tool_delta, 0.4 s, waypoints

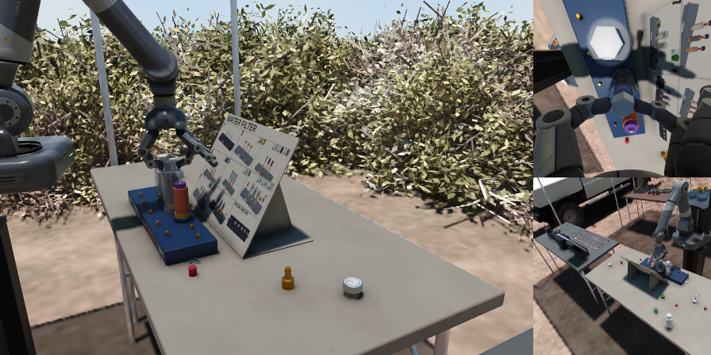R -284 343 1166, 0 100 0, 98 0 20, 33, tips 0 -29 157, 30 124 158, 0 27 160, -30 124 157. Base. Camera 518, -1 31 95, 100 2 0

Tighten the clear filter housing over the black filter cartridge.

R500500500500500511479t500511494i500495504m500478489r500493505 B500500500
